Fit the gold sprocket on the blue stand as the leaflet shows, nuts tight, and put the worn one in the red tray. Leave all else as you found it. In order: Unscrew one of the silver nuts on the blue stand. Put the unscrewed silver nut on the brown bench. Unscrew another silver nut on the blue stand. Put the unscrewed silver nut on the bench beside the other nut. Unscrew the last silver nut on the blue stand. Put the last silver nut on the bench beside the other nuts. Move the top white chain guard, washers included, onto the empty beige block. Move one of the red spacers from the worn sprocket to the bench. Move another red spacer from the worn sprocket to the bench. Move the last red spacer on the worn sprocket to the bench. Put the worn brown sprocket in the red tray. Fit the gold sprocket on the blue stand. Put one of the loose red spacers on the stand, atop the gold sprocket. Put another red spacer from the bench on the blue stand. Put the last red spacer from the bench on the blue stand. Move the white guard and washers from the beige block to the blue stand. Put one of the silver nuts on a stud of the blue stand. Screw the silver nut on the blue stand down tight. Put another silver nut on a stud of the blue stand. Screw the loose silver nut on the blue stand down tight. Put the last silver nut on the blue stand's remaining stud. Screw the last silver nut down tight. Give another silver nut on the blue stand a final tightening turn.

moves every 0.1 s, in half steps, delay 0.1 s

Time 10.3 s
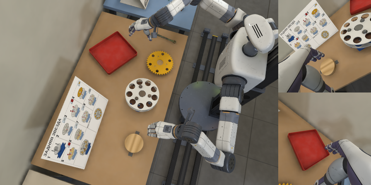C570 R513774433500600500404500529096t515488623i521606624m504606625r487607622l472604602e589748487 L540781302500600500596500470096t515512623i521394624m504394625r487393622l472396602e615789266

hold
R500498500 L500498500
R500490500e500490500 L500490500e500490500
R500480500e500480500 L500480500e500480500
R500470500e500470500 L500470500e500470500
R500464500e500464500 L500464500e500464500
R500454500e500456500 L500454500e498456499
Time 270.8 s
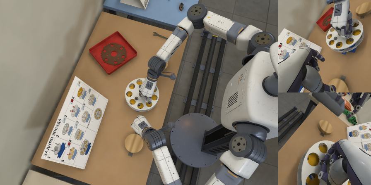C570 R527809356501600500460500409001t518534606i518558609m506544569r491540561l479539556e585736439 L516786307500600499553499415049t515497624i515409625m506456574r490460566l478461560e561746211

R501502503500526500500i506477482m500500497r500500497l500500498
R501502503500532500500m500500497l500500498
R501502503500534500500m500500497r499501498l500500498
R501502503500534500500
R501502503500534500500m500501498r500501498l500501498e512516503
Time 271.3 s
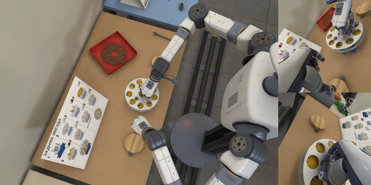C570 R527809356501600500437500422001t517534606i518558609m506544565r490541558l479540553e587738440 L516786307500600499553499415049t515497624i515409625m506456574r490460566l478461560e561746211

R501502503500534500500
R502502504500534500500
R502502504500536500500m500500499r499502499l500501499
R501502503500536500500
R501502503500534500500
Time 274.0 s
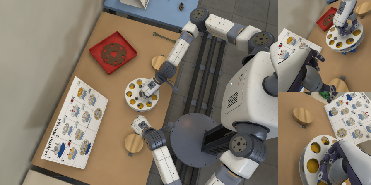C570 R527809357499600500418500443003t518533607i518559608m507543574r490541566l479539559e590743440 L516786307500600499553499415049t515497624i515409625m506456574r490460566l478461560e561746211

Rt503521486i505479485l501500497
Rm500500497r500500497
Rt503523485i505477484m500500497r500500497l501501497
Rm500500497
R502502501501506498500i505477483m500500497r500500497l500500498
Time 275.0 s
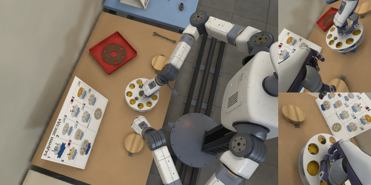C570 R527809357500600500408500461001t516535607i519558609m507544565r490541558l479540552e591747438 L516786307500600499553499415049t515497624i515409625m506456574r490460566l478461560e561746211

R502504501500536500500t505523484m500501498r500501498
R502504501500536500500
R502504504501536498500
R502504504501534498500e494518480
R503504502501534498500
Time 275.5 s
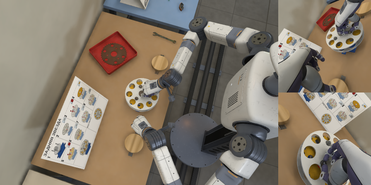C570 R527808357500600500401500490002t514535607i519558609m507545563r490542556l478541551e592754434 L516786307500600499553499415049t515497624i515409625m506456574r490460566l478461560e561746211

R503504502500536500500
R502504501500528500500t504513493i502486492
R502504501500516500500t501500500i500499500
Rt501498500i500502500
Rt500495500i499505500
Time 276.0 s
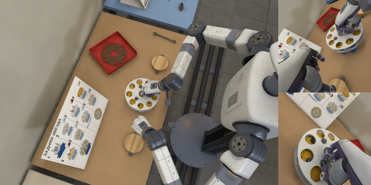C570 R527808357500600500401500511002t514534607i519558609m507545563r490542556l478541551e591758429 L516786307500600499553499415049t515497624i515409625m506456574r490460566l478461560e561746211

Rt501494500i499507499m500499503r500499502l500499502
Rt502496500m500499506r500497503l500499505
Rt503499500i499503499r500499506l500499504
Ri499500500m500500506
Ri499499500m500500506r500500503l500500502
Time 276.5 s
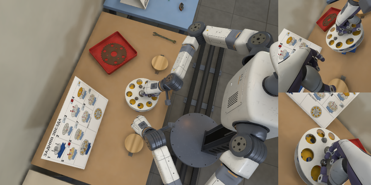C570 R528809357500600500401500511011t516529607i518566608m507544568r490540561l478540555e591758429 L516786307500600499553499415049t515497624i515409625m506456574r490460566l478461560e560746211

Rt501501500r500500502
Ri500499500r500500502
Rr500500502l501500502
Rr500500502
R500496500r500500502
R500480500l500500501
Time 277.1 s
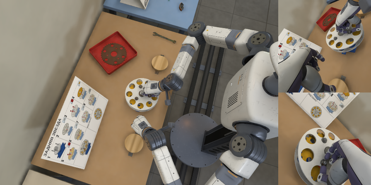C570 R528809357500600500401500511009t517530607i518564608m507544574r490540565l479540558e591758429 L516786307500600499553499415049t515497624i515409625m506456574r490460566l478461560e561746211

R501460503t499494500i499506500
R506440518t499491500i499508500e494468522
R513432536500498500500
R523446566501496498500
R531468587501494498500
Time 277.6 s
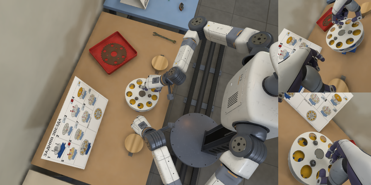C570 R530795364500600500401500510021t517521607i517572608m507544574r490540566l479539559e593751437 L516786307500600499553499415049t515497624i515409625m506456574r490460566l478461560e561746211

R533480598500494500500
R535482599500494500500e583454575
R536482598500494500500e586446570
R533482595500492500500
R530482592
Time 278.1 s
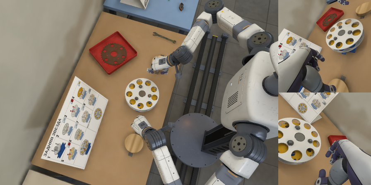C570 R539791389500600501400500504022t517521607i517572608m507544574r490540566l479539559e614739455 L516786307500600499553499415049t515497624i515409625m506456574r490460566l478461560e561746211

R528484583500494500500
R523488566
R515492547
R509496524
hold
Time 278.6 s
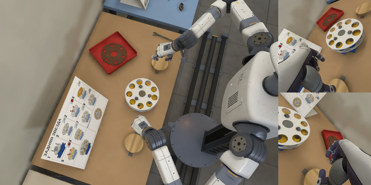C570 R544788404500600501400500501022t517521607i517572608m507544574r490540566l479539559e628731461 L516786307500600499553499415049t515497624i515409625m506456574r490460566l478461560e561746211

hold
R498500499500498500500
hold
hold
hold
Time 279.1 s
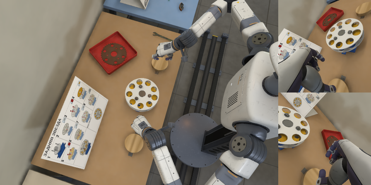C570 R544788404500600500400500500022t517521607i517572608m507544574r490540566l479539559e629730461 L516786307500600499553499415049t515497624i515409625m506456574r490460566l478461560e560746211

hold
hold
hold
hold
hold
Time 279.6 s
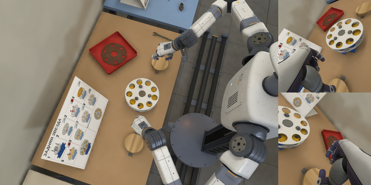C570 R544788404500600500400500501022t517521607i517572608m507544574r490540566l479539559e629730461 L516786307500600499553499415049t515497624i515409625m506456574r490460566l478461560e560746211

hold
hold
hold
hold
hold
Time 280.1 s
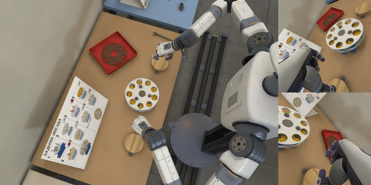C570 R544788404500600500400500501022t517521607i517572608m507544574r490540566l479539559e629730461 L516786307500600499553499415049t515497624i515409625m506456574r490460566l478461560e560746211

done
